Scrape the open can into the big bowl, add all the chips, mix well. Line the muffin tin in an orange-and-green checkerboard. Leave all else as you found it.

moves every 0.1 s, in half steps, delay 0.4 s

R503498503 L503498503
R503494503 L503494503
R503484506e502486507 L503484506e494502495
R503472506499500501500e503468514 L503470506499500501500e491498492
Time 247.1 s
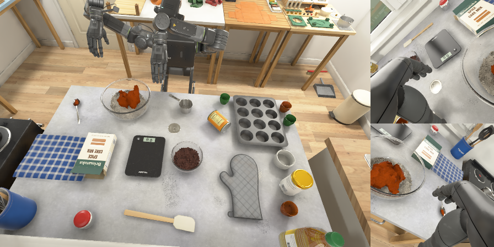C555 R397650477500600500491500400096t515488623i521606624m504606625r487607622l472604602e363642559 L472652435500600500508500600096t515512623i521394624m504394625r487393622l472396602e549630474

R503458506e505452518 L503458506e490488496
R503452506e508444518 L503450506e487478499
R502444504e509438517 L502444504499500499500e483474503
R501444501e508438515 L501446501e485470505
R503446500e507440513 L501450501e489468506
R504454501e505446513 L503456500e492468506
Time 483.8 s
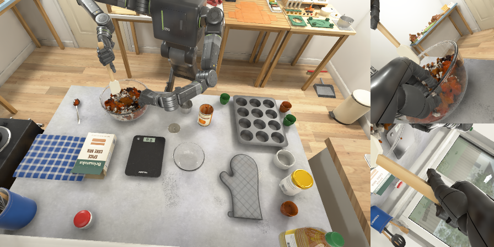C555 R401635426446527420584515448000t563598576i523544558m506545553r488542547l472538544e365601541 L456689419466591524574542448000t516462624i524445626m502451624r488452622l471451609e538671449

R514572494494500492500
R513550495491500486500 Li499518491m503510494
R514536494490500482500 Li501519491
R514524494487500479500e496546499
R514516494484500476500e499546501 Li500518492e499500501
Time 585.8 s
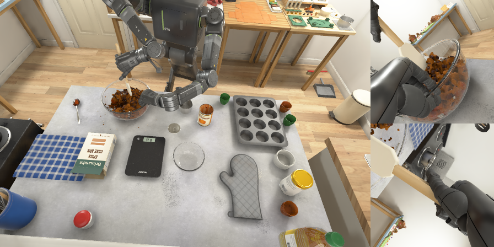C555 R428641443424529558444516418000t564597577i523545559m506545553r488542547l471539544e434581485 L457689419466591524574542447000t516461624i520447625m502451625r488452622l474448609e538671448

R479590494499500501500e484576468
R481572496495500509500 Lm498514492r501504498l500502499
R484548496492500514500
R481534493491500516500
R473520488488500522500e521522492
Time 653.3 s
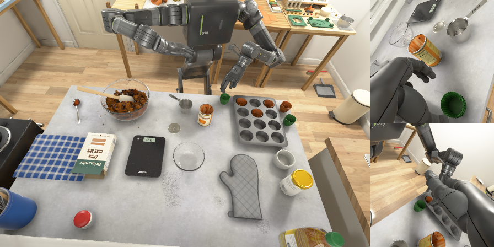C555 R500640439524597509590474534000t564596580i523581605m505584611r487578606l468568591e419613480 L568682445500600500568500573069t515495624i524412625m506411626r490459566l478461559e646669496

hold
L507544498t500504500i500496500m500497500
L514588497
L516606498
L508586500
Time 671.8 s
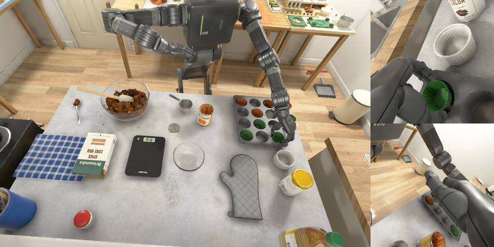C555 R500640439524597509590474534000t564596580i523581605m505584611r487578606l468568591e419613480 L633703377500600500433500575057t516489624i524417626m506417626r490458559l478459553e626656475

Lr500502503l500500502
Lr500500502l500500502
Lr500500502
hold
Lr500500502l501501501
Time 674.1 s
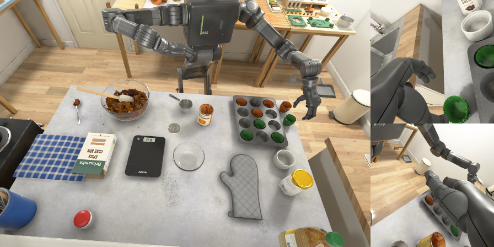C555 R501640439524597509590474534000t564596580i523581605m505584611r487578606l468568591e419613480 L663682406500600500470500595068t515495624i524412626m506412626r490460566l479461559e661657504

hold
hold
hold
hold
hold
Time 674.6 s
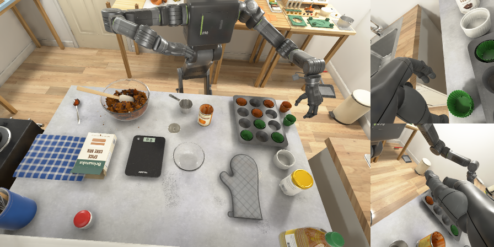C555 R501640439524597509590474534000t564596580i523581605m505584611r487578606l468568591e419613480 L663682406500600500471500596068t515495624i524412626m506412626r490460566l479461559e661657504

L485542505t500502500i500498500m500498500
L475586506t500504500i500496500m500496500
L476606508
L490586505
L497570503
L500556503
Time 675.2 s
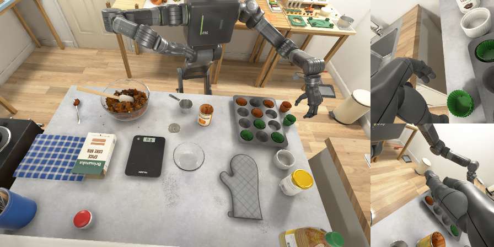C555 R501640439524597509590474534000t564596580i523581605m505584611r487578606l468568591e419613480 L661687406500600500471500596070t515496624i524410626m506411626r490460566l479461559e660660506

L501534501
L500512503
hold
hold
hold
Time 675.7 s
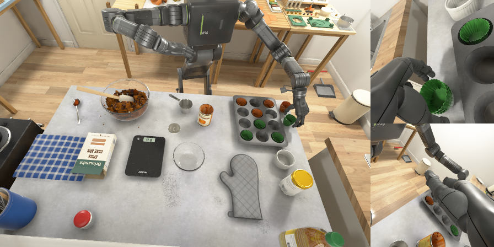C555 R501640439524597509590474534000t564596580i523581605m505584611r487578606l468568591e419613480 L659706407500600500471500596076t515499624i524408626m506408626r490460566l479461559e657667508

hold
hold
L500496500
hold
hold
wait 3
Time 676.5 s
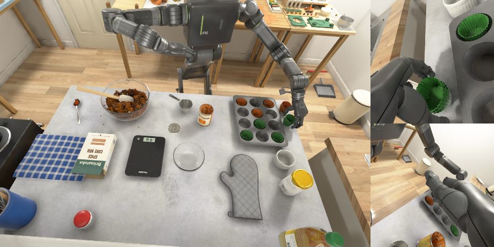C555 R501640439524597509590474534000t564596580i523581605m505584611r487578606l468568591e419613480 L659707406500600500471500596076t515499624i524408626m506408626r490460566l479461559e657667508

Lt500493500i500504500m500505500
Lt500488500i500510500m500511500
Lt500487500i500511500m500512500
Lt500495500i500511500m500506500
Lt500497500i500504500m500505500
Lt499500500i500500499m500501500
Lt500494500i500500499m500503499r500499498l500500499
Li500501500m500502499r500500497l500500497
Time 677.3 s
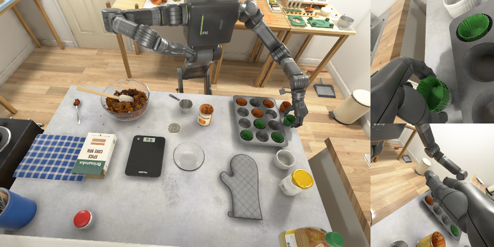C555 R501640439524597509590474534000t564596580i523581605m505584611r487578606l468568591e419613480 L659707406500600500471500596054t516487624i524418626m506418626r490460566l479461559e657667508

Lt501493499i500503500m500503499r500500497
Lr500500497l501500497
Lm500504500r500500497
L499498501t500495500i499503500l500499498
hold
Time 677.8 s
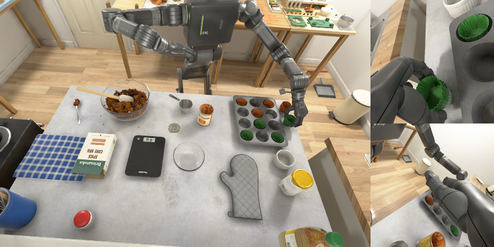C555 R501640439524597509590474534000t564596580i523581605m505584611r487578606l468568591e419613480 L659707406500600500471500596053t515487625i524419625m506420625r490460564l479461557e657667508

Lr500499499l500499499
hold
hold
L501488501m500503499r499499499l500500499
L501474501
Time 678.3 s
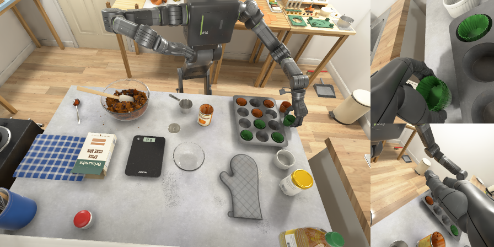C555 R501640439524597509590474534000t564596580i523581605m505584611r487578606l468568591e419613480 L659707406500600500471500596052t515487624i523420625m506420626r490460560l479459554e657667508

L499448504500502500500
L495426506500504500500
L478422518500516500500
L456440535500534500500
L438464551500550500500e529488539
L432478557500556500500
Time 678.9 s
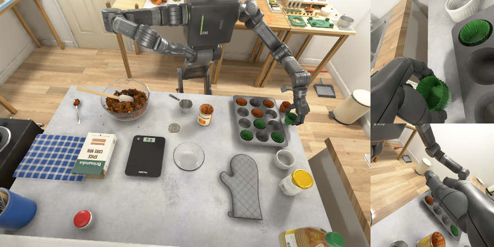C555 R501640439524597509590474534000t564596580i523581605m505584611r487578606l468568591e419613480 L659698407500600500472500596052t515487624i523420625m506420625r490459559l478459553e658664507

L428486559500558500500
L427486557500556503500
L428486556500556503500
L428486556501556501500
L428486556500556500500
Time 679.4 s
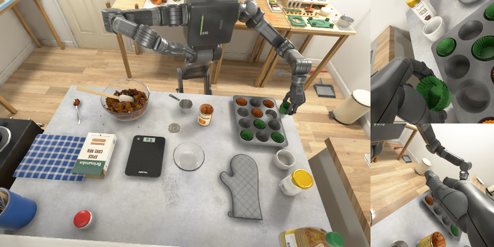C555 R501640439524597509590474534000t564596580i523581605m505584611r487578606l468568591e419613480 L645689418501600500510500599052t515487624i523420625m506420625r490459559l478459553e664661515

L427488557501556501500
L428488556501556501500
L428486556501558501500
L446488543500544500500
L472494523
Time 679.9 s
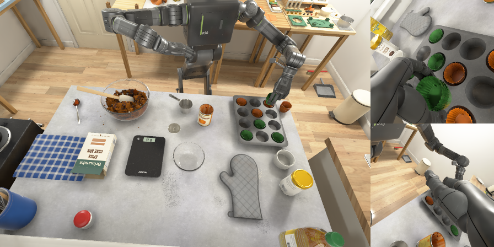C555 R501640439524597509590474534000t564596580i523581605m505584611r487578606l468568591e419613480 L627686431500600500554500584052t515487624i523420625m506420625r490459559l478459553e667660520

L493498507501506501500
hold
hold
hold
L500528500500498500500
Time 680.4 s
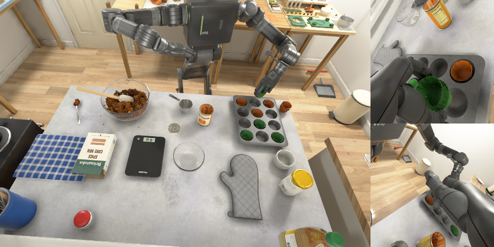C555 R500640439524597509590474534000t564596580i523581605m505584611r487578606l468568591e419613480 L616684439501600500576500565052t515487624i523420625m506420625r490459559l478459553e667661519

L499558499
L499576499500498500500
L500570500
L501558501
L500544503
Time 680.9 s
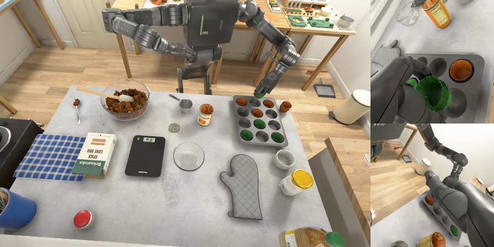C555 R501640439524597509590474534000t564596580i523581605m505584611r487578606l468568591e419613480 L616690439500600501576500565052t515487624i523420625m506420625r490459559l478459553e666663520

L499524501
hold
hold
hold
Lt500495500i500502500m500502500
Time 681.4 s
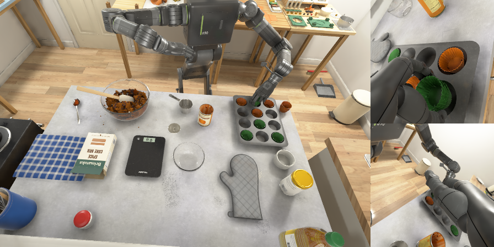C555 R501640439524597509590474534000t564596580i523581605m505584611r487578606l468568591e419613480 L616703439500600500576500565052t515487624i523420625m506420625r490459559l478459553e664667523

Lt500498500i500501500m500501500
L501498501t500501500i500499500m500499500
Lt500501500m500499500
Lt500502500i500498500m500498500
Lt500503500i500497500m500497500
Lt500506500i500494500m500494500r500500501l500500501
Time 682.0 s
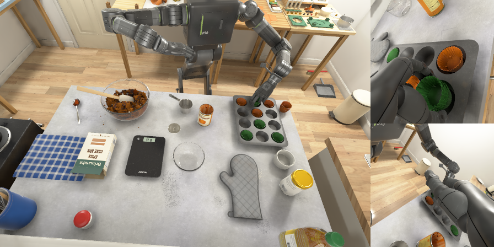C555 R501640439524597509590474534000t564596580i523581605m505584611r487578606l468568591e419613480 L616703439500600500576500565055t515488624i524419625m506419626r490459559l478459553e664667523

Lt500506500i500494500m500493500r500500502l501502503
Lt500504500
Lr500500502l501501503
Lr500500502
Lr500500502l500500502
L501496501r500500502l500500502
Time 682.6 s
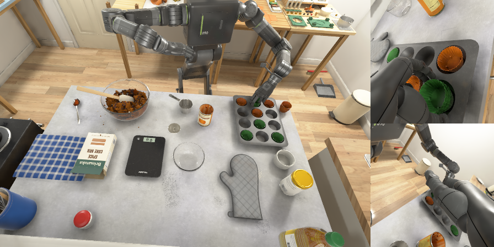C555 R501640439524597509590474534000t564596580i523581605m505584611r487578606l468568591e419613480 L616703439500600500576500565069t515495624i524412625m506411626r490459561l479461556e664667523

L501486501r500500502
L501478501r500500502
L500480503
Lr500501501
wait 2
L500500500t500497500i500503500m500503500
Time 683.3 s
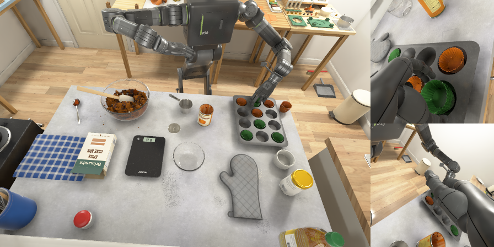C555 R501640439524597509590474534000t564596580i523581605m505584611r487578606l468568591e419613480 L616701439500600500576500565069t515495624i524411625m506411626r490459565l478461559e665666523

Lt500491500i500509500m500509500
Lt500497500i500501500m500501500
Lt500494500i500502500m500503499r500500498l501500499
Lt500497500i500504500m500504500r500500501l500500501
Lt500496500i500505500m500505500r500500501
Lt500501500i500501500m500501500l500500501
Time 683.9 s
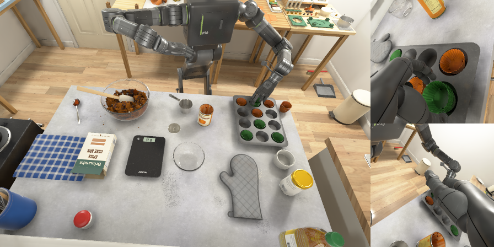C555 R501640439524597509590474534000t564596580i523581605m505584611r487578606l468568591e419613480 L616700439500600500576500565058t515490625i524417625m506417626r490460566l478461559e664666523

Lt500496500r500500499l501500499
Lt500494500i500501500m500501500r500500497l501500497
Li500503500m500503500
Li500504500r500500497l501500497
Lt500495499m500504499r500500497
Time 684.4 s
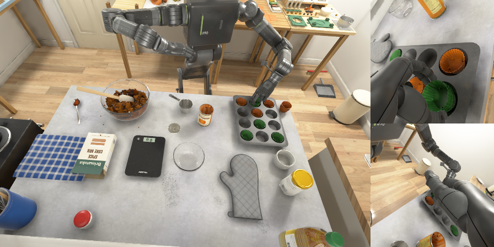C555 R501640439524597509590474534000t564596580i523581605m505584611r487578606l468568591e419613480 L616700439500600500576500565055t515488625i524418625m506418625r490460566l479461559e664666523

L501494501l500499498
L501484501r500499498
L500468500r500499498l500499499
L493452496
L483446486
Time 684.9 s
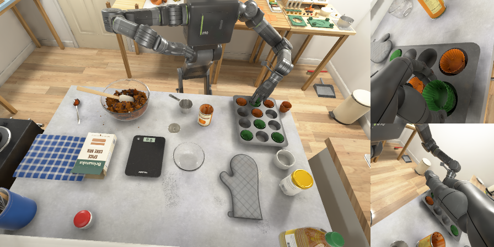C555 R501640439524597509590474534000t564596580i523581605m505584611r487578606l468568591e419613480 L616700439500600500576500565053t515487624i524419626m506419625r490460561l479461555e665666523

L455466463
L429490441
L412506428
L416510429
L436524445
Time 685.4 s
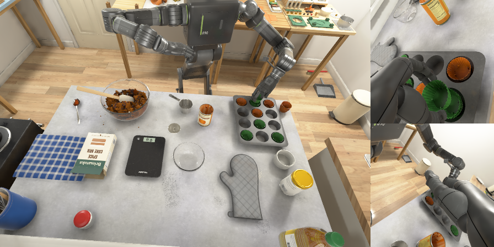C555 R501640440524597509590474534000t564596580i523581605m505584611r487578606l468568591e419613480 L612691436500600500576500565053t515487624i524419626m506419625r490459560l479460554e663664516

L459540467
L483552486
L496550499
L502532504
L503512503
